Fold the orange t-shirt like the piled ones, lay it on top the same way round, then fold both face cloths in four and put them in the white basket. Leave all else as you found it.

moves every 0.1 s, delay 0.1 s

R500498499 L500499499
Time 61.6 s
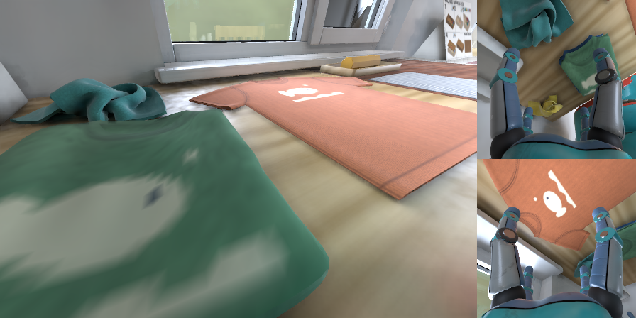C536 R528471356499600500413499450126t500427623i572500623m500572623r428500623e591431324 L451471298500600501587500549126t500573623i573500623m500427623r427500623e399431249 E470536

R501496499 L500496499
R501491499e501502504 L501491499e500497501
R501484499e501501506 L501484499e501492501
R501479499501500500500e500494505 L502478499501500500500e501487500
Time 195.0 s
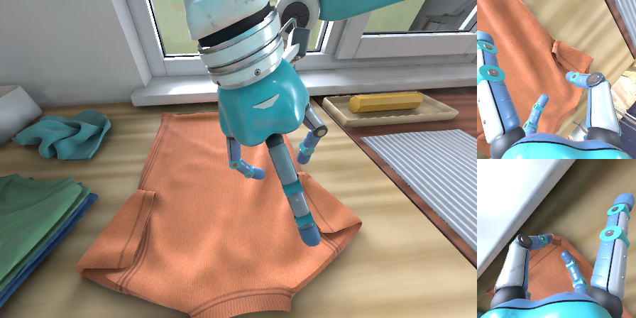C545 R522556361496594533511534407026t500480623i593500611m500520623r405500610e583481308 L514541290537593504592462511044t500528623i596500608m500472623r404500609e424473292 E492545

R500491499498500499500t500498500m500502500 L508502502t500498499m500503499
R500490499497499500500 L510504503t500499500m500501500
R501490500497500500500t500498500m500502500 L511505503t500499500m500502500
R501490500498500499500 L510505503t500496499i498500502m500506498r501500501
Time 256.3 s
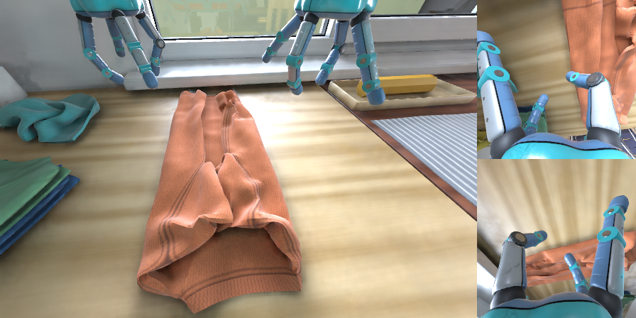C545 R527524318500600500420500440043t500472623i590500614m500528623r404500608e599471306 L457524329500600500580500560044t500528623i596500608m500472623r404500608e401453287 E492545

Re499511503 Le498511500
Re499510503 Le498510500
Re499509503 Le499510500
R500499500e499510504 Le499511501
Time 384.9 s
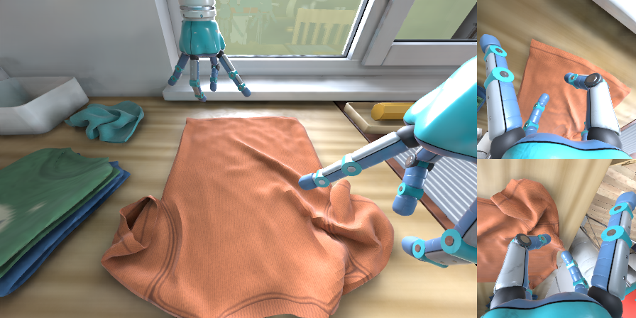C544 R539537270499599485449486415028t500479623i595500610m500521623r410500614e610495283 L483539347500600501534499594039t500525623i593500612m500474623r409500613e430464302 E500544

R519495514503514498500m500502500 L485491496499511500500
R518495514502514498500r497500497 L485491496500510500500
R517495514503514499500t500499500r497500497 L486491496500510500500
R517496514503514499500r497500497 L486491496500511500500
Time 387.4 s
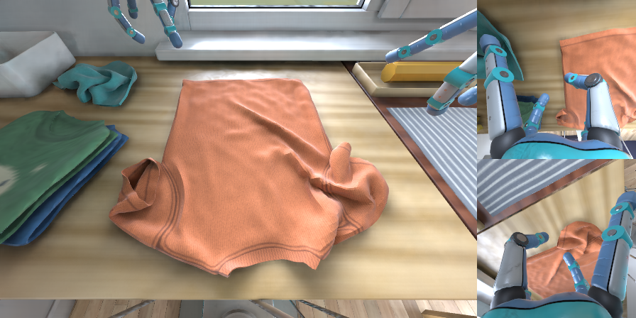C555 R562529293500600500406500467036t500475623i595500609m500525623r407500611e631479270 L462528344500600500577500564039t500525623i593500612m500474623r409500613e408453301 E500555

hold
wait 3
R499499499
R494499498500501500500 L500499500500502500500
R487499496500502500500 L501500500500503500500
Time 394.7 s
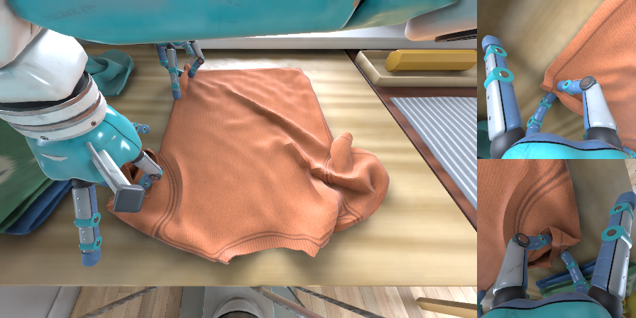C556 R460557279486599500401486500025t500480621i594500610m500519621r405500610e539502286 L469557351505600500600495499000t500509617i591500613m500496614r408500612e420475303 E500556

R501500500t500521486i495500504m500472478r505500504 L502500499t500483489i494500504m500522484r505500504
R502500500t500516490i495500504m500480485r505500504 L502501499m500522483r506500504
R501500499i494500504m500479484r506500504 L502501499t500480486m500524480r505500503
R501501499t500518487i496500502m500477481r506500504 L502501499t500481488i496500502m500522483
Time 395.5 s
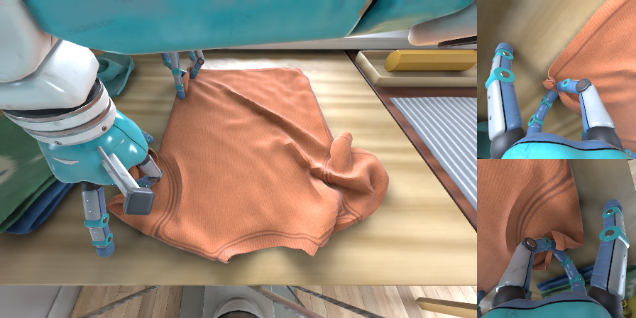C556 R461558279486599500401486500000t500492619i584500618m500504616r418500619e541502287 L470557352506600500600494499000t500509620i581500620m500495617r418500619e421476303 E500556

R502502500t500522484i495500503m500473478r504500502 L503502499t500476481m500529474r502500501
Ri496500502 L503501499t500475481i497500501m500530473
R503501500t500524481m500470473r503500501 Lt500475480m500530472r502500501
Rt500524480m500469471 L502501499
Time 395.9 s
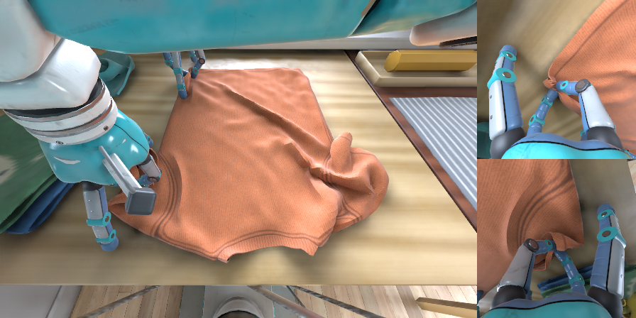C556 R461558279485599501401485500000t500493620i578500621m500505618r423500621e541503287 L471557352506600500600494499000t500508621i577500621m500495618r421500621e422476303 E500556

R503502500 Lt500475479m500530471
Ri499500500
R502501500
hold
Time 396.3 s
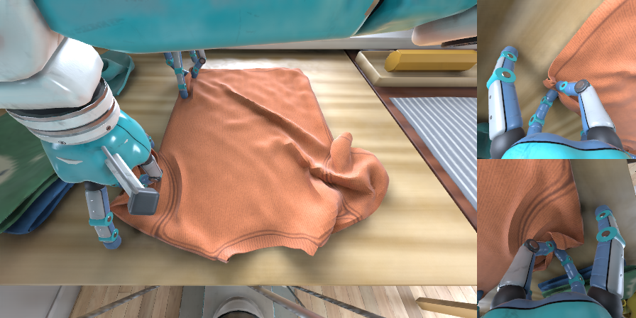C556 R462558279486599500401486500000t500494620i575500622m500505618r425500622e542503287 L471557352506600500600494499000t500508621i575500622m500495618r422500621e422476303 E500556

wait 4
R503498500 L501498499500500501500
R505494500500500500500 L503496499500500502500
R507489500 L505492499500499502500
R508485499500499501500 L505489499500499503500r501500500
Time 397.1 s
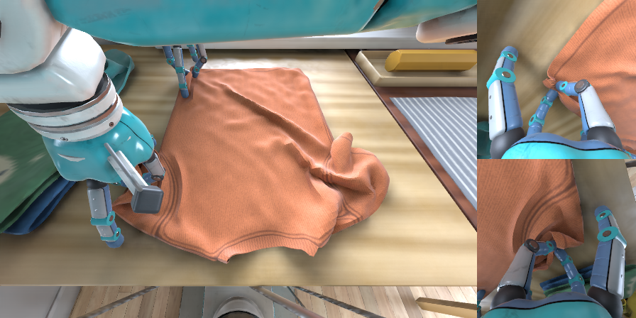C556 R464556279486599500401486500000t500493620i575500622m500505618r425500622e543502287 L472556351504600500600496499000t500508621i575500622m500495618r422500621e423475303 E500556

R511484499 L507488499500499503500
R515485500500500501500 L509490499500499503500r501500500
R517487500500500501500 L510491499501499503500r501500500
R519489499500499501500 L510492500501499503500
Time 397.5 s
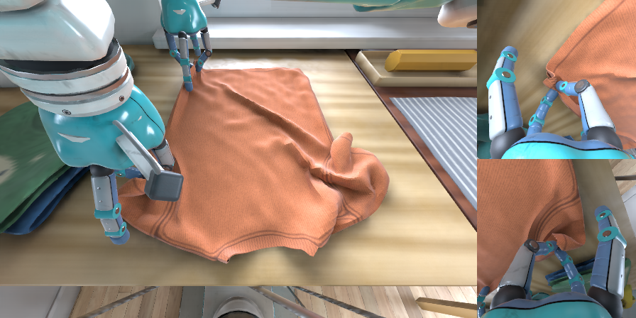C556 R469550279484599500401484500000t500493620i575500622m500505618r425500622e548501290 L475552351500600500600500501000t500508621i575500622m500495618r424500621e426473304 E500556

R520490499 L510492499
R522491500 L511493499501500502500
R523492500500500501500 L512494499501500502500
R523493500 L512495499501499502500
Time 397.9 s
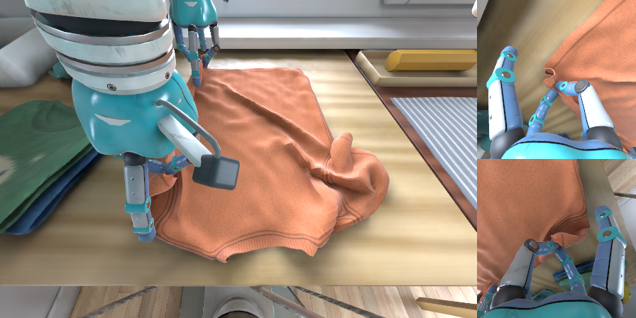C556 R478546279483599500401483499000t500493620i575500622m500505618r425500622e556500293 L480549351496600501600504501000t500508621i575500622m500495618r425500622e431471304 E500556

R523495500500499501500 L511496499501499502500
R523496500500499501500 L511497500501500502500
R523498500499499502500 L512498499501500502500
R522499499 L513498499502499502500
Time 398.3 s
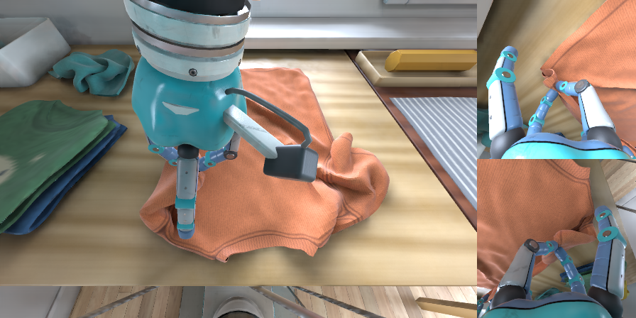C556 R488545280481598500402481498000t500493620i575500622m500505618r425500622e567500294 L485548351493600502600507502000t500508621i575500622m500495618r425500622e437471304 E500556

R522500499500499502500 L512499499502499501500
R523501500500499502500 L512500500502500501500
R523502500499500502500 L513501500502500502500
R522503500499500502500 L513501499503499502500
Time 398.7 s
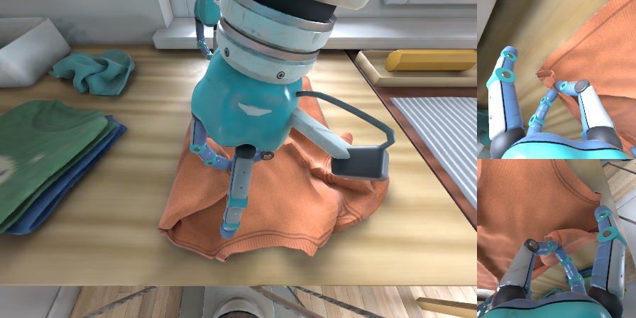C556 R498545280478597499403478497000t500493620i575500622m500505618r425500622e579501293 L490549351491599505600509503000t500508621i575500622m500495618r425500622e443472303 E500556

R522503500499499502500 L512501499
R521504500499499502500 L512502500502500501500
R521506499500499502500 L512504499502500502500
R520507499500499503500 L511504499503500502500
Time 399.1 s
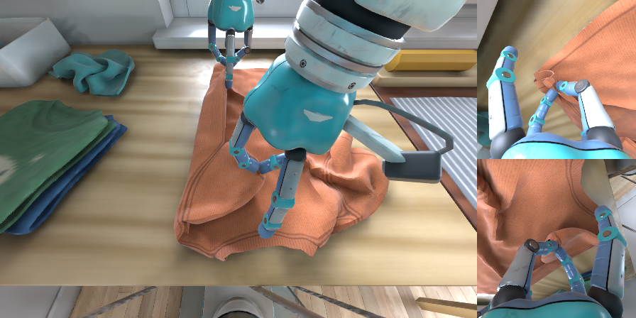C556 R507547280475597498403474496000t500493620i575500622m500505618r425500622e591502290 L496550351489599508599511504000t500508621i575500622m500495618r425500622e450473301 E500556

R517508499 L509504499
R514508499500499502500 L507505499502500501500
R511507499 L506505499
R508505499 L504503500
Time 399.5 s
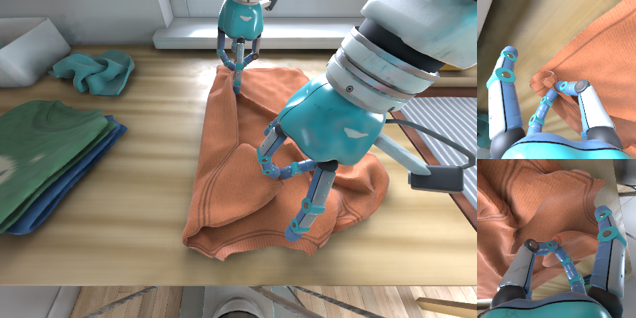C556 R514551280471596497404471495000t500493620i575500622m500505618r425500622e601502285 L499553351487598511599513505000t500508621i575500622m500495618r425500622e455476299 E500556

L502500499501500500500
hold
R500499500 L500498500
hold
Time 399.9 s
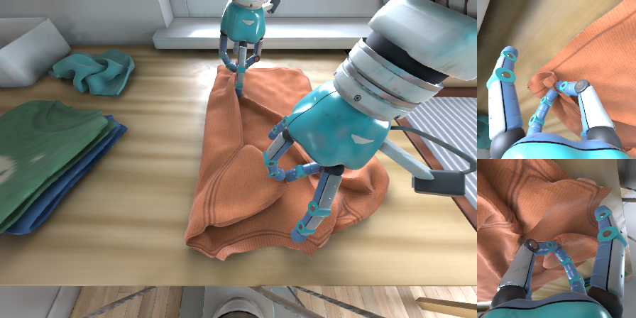C556 R516552280471596497404471495000t500493620i575500622m500505618r425500622e603502284 L500554351486598512599513505000t500508621i575500622m500495618r425500622e457477298 E500556

hold
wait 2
R503500498 L500500499500500499500
R506501498501500498500 L500501499499500499500
R507502498501500497500 L500501499499500499500
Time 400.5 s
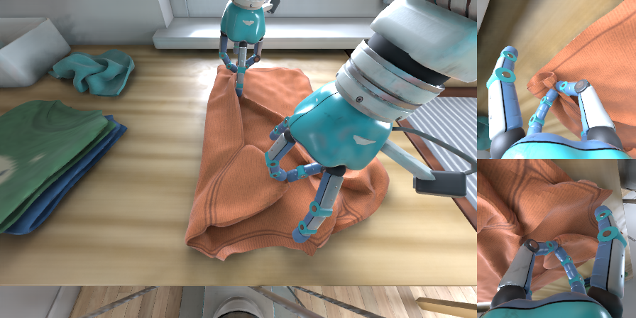C556 R517553280472596497404472495000t500493620i575500622m500505618r425500622e604502283 L500554351487599511599512505000t500508621i575500622m500495618r425500622e457477298 E500556

R507502498501500497500
R507502498500500498500 L500500500500500498500
R507502498500500497500 L500501499
R506503498500500497500 L499501499499500499500
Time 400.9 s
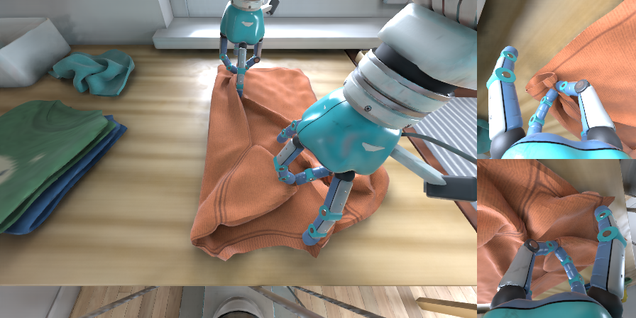C556 R520554279476597498403476494000t500493620i575500622m500505618r425500622e605502283 L500555351489599511599510505000t500508621i575500622m500495618r424500621e456478299 E500556

R506502498501500498500 L499501499499500499500
L500501499
R501499499500500499500
hold
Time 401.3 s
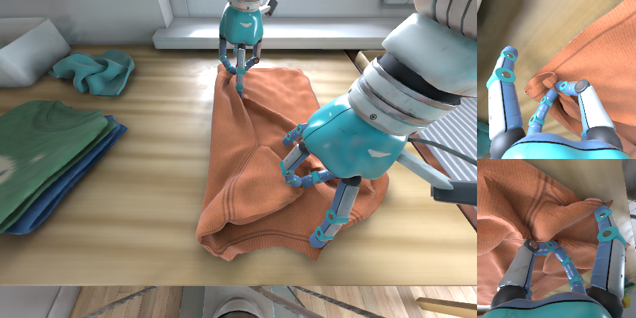C556 R522555279478598499403478494000t500493620i575500622m500505618r425500622e606502283 L500555351490599509599509505000t500508621i575500622m500495618r424500621e456478299 E500556

hold
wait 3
R500500500
hold
R500500499
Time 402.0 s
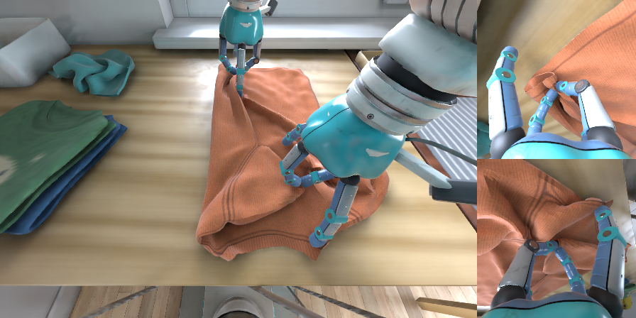C556 R522556279479598499402479494000t500493620i575500622m500505618r425500622e605502283 L500555351490599509599509505000t500508621i575500622m500495618r424500621e456478299 E500556

R500500499
R499501499 L500501499
hold
R500500499 L500500499
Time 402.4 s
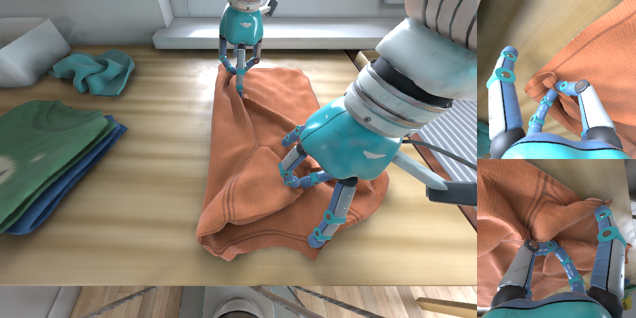C556 R522556279479598499402479494000t500493620i575500622m500505618r425500622e605502283 L500555351490599509599509505000t500508621i575500622m500495618r424500621e456478299 E500556

R500500499
R500501499
hold
hold
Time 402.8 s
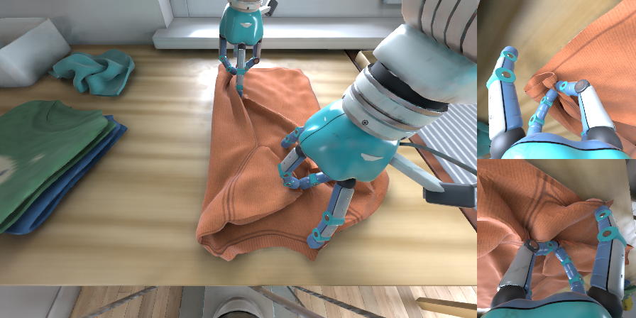C556 R522557279479598499402479494000t500493620i575500622m500505618r425500622e605503282 L500555351490599509599509505000t500508621i575500622m500495618r424500621e456478299 E500556

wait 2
R500501500
R499502500
R499501499
L500501500
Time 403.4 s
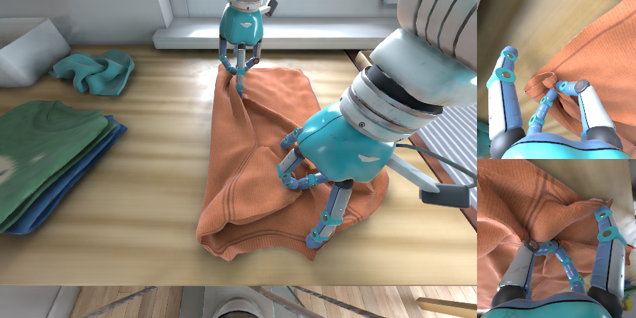C556 R521558279479598499402479494000t500493620i575500622m500505618r425500622e605503282 L500555351490599509599509505000t500508621i575500622m500495618r424500621e456478299 E500556

hold
L500500499r501500501
hold
hold
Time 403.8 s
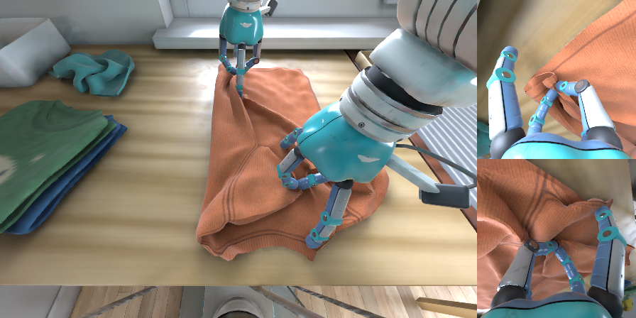C556 R521558279479598499402479494000t500493620i575500622m500505618r425500622e605503282 L500555351490599509599509505000t500508621i575500622m500495618r424500621e456478298 E500556

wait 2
R498500498500501500500 L500501499501501500500
R495500498500502500500 L500501499501502500500
R493500497500503500500 L500500500501503500500
R491499497500503500500 L500500500501504500500
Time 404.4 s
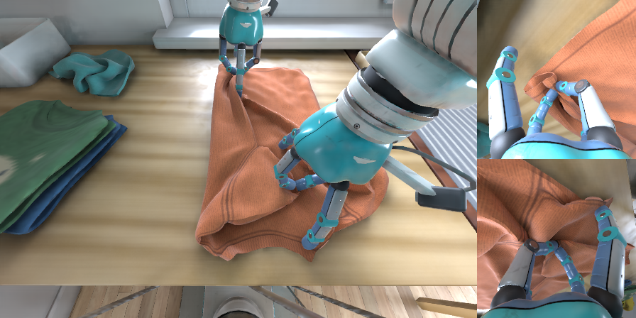C556 R520557279479598499402479496000t500493620i575500622m500505618r425500622e604504283 L500555351491599509600509503000t500508621i575500622m500495618r424500622e456478299 E500556

R490499497500504500500 L499500499501504500500
R490499497500504500500 L499500499501504500500
R489499497500504500500 L500501500501505500500
R489498497500504500500 L500500500501505500500
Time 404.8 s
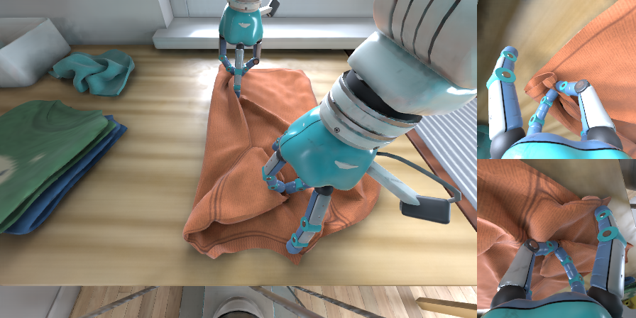C556 R516557277479598500402479502000t500493620i575500622m500505618r425500622e600506283 L500555351492599510600509497000t500508621i575500622m500495618r423500621e455478299 E500556

R489498497500505500500 L499500500501504500500
R489499497500505500500 L499500500501505500500
R489499497500504500500 L499501500501505501500
R489499498500504500500 L499500500501504501500
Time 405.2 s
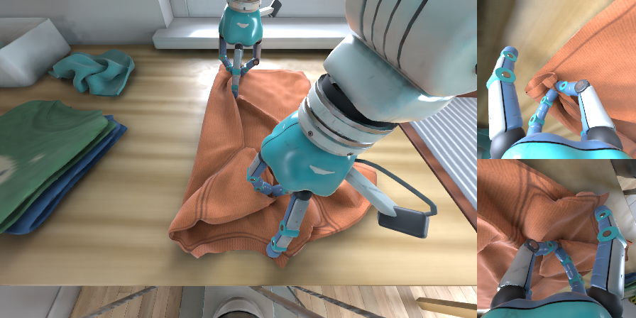C556 R511557276479598502403479508000t500493620i575500622m500505618r425500622e595509284 L500555351492599510599509490000t500508621i575500622m500495618r423500621e454478299 E500556

R488500499500504500500 L499500500501504500500
R489499498500504500500 L499501500501504500500
R492498498500503500500 L499500500501504500500
R494499499500502500500 L500500499501503500500
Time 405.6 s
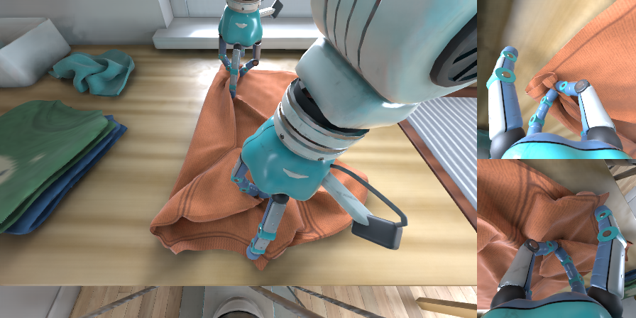C556 R506557276479598503403479514000t500493621i575500622m500505618r425500622e589511284 L500555351493599511598509485000t500508621i575500622m500495618r423500621e453477300 E500556

R495500500500502500500 L500501500501502500500
hold
R499499499 L500501499500501500500
hold
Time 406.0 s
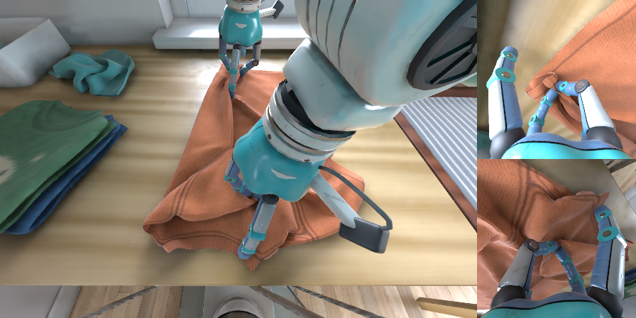C556 R505557276479598503404479516000t500493620i575500622m500505618r425500622e587511284 L500555351493599511598509483000t500508621i575500622m500495618r423500621e453477300 E500556

hold
R501498499i501500500m500469471r499500500 L501500500
R503497499t500517487i506500497m500477482r494500498 L503499500t500482487i506500497m500523482r496500498
R504496499t500499498i512500494m500499498r486500493 L505499499t500499497i512500494m500502498r488500493
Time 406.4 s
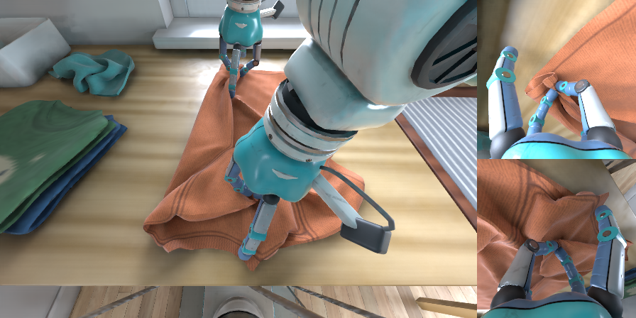C556 R505557276479598503404479516000t500493621i576500622m500505618r424500621e587511284 L500555351493599510598509482000t500508621i575500622m500495618r423500621e454478299 E500556

R504496500t500491502i515500491m500510504r485500491 L507498498t500507502i516500491m500490504r485500490
R505495500t500482503m500521505r489500492 L508498498501500498500t500515503m500481505r486500490
R505493500t500488503i510500492m500516505 L509497498501500496500t500516503i509500493m500478505r491500493
R505491499t500489501i507500494m500514502r496500497 L509497497501500495500t500509501m500488502
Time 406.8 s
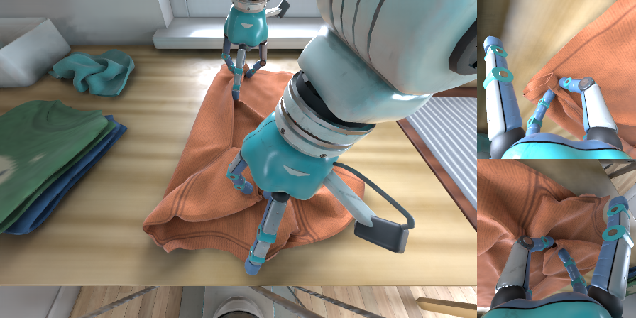C556 R507556276479598503404479516023t500481623i590500613m500517622r410500614e589511284 L503555351495599511598507482021t500519623i591500613m500484622r408500612e455478299 E500556

R504490499t500495500m500506500 L510496497500500495500t500502500m500496501r497500498
R505488499t500497500 L510495497500500496500t500499500i503500497m500501500
R505486500r497500497 L509494496500500496500
R506483501r497500497 L506488494i503500497
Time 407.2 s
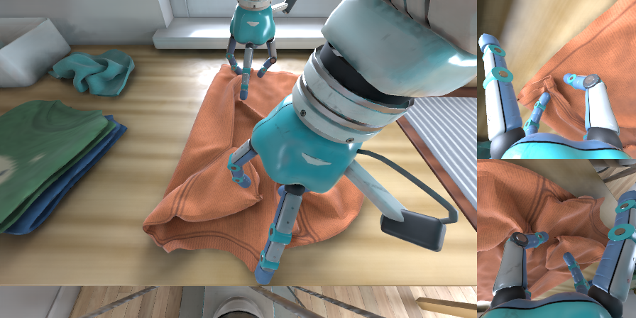C556 R509551276479598503404479516037t500474623i596500608m500525623r407500611e591509285 L508554349501599511598501482034t500524624i593500611m500477624r404500608e455477299 E500556

R506481501r497500497 L503484494i502500498
R504487500r498500498 L501488495i502500498
hold
Li502500498
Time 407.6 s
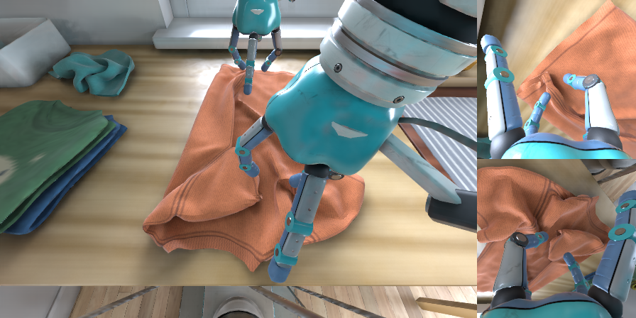C556 R511545276479598503404479516038t500474623i596500608m500526623r408500612e592505287 L509549347503599512598499482033t500523624i592500612m500477623r404500609e452474301 E500556

Rr498500498 Li502500498
R501498500r498500498 L500498499
R505496501500500499500 L498495498
R511493503500500498500t500501500m500499500r494500495 L494491496499500500500m500499500
R517489505500500497500m500500501r496500497 L490487495498499501500
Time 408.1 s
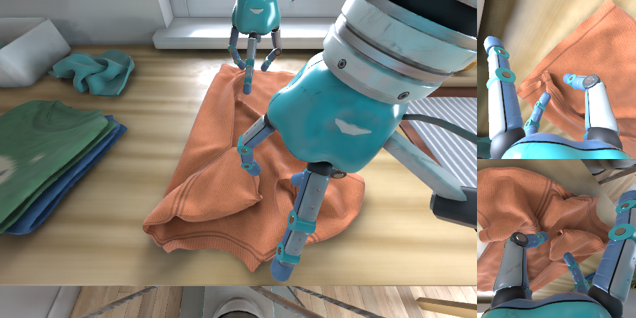C556 R512545277480598503403479516038t500474623i596500608m500526623r410500614e593505287 L509549347503599511598499482033t500523624i590500614m500477623r404500609e451473301 E500556

R522486507499500497500 L488484493497499502500t500501500
R526485510499500496500r497500497 L485482491496499503500
R529484513499500495500m500499500 L483481489496499503500m500499500
R529485516499500494500r497500497 L481482489496499503500
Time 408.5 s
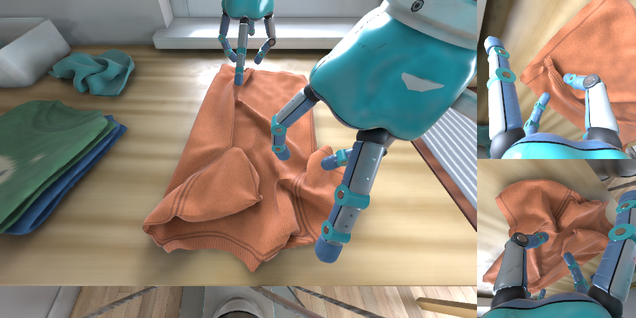C556 R521540280484599502403484517037t500475623i596500608m500526624r406500611e600499287 L504543344500600507599501483035t500524624i590500614m500476623r404500609e445468303 E500556

R527488517498500494500 L482484488496499503500
R525492518499500495500 L482486487496498502500
R524495520500500496500 L482487486
R522497522 L482489486499499500500
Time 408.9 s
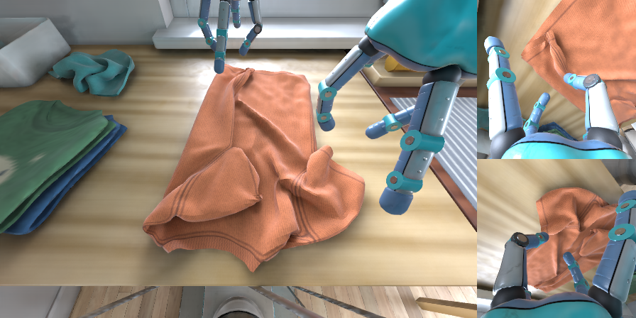C556 R534535287492600500402492517036t500475623i596500608m500525624r406500611e610491286 L495536339496600502599504485036t500524624i590500614m500476623r404500609e437462304 E500556

R521497523500500498500 L481490485499499499500t500501500m500499500
R521498525500501498500 L481491484499499499500
R520498528t500501500 L482491484499499499500
R519498530501500498500 L482491484499498499500
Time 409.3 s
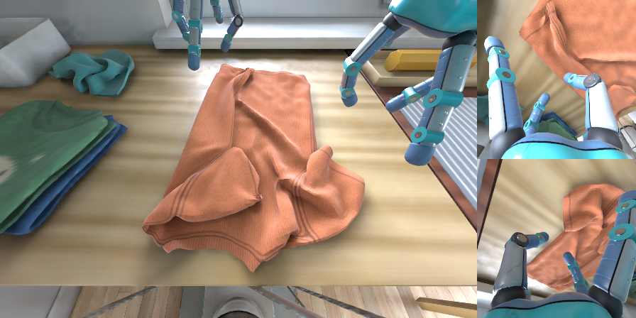C556 R543534298495600499402495517036t500475623i596500608m500525624r406500611e617486283 L487532333497600501599503487037t500525624i590500614m500475624r404500609e426457304 E500556

R518498531501500498500 L482492483
R516498533501501498500 L482493482500499499500
R516498534 L482494482500499499500
R513498532501500498500 L484495484499499499500
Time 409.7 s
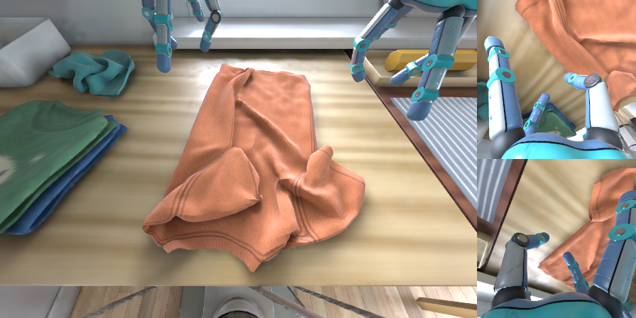C556 R552534311498600500402498518035t500476623i596500608m500525624r406500611e619482282 L480530326499600501599501489038t500525624i590500614m500475624r404500609e415454303 E500556

R510499529m500499499 L486497486499499499500
R507499523 L489498488
R505499516500501499500m500499500 L492498491500499500500
R503498508 L496498495
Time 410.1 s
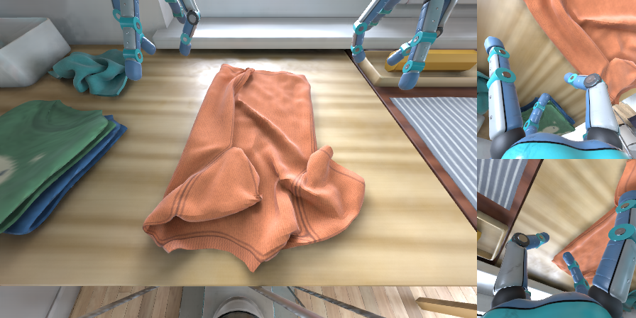C556 R557534324499600500402499518034t500476623i596500608m500524623r406500611e617481284 L473529320500600500599500490038t500525624i590500614m500475624r404500609e408452301 E500556

hold
L500499499
R500499499
B499500500
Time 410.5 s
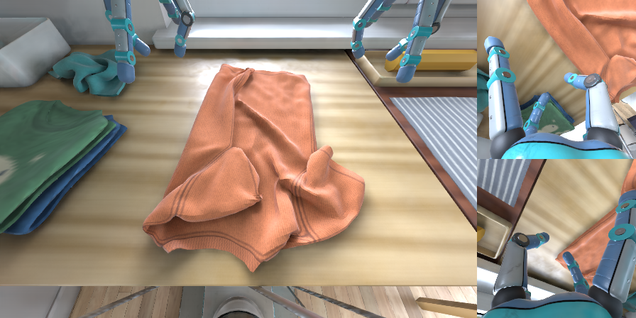C556 R557533326500600500402500519034t500476623i596500608m500524623r406500611e617480285 L472528319500600500600500491038t500525624i590500614m500475624r404500609e406452300 E500556

B490500500
B477500500
B470500500
B472500500
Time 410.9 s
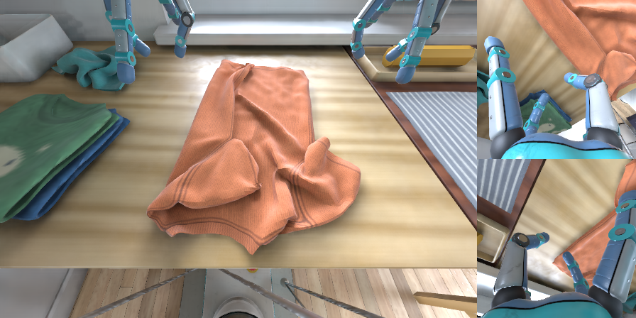C556 R557534326500600500402500519034t500476623i596500608m500524623r406500611e617481286 L472529319500600500600500490038t500525624i590500614m500475624r404500609e406452302 E500556

B484500500
hold
hold
hold
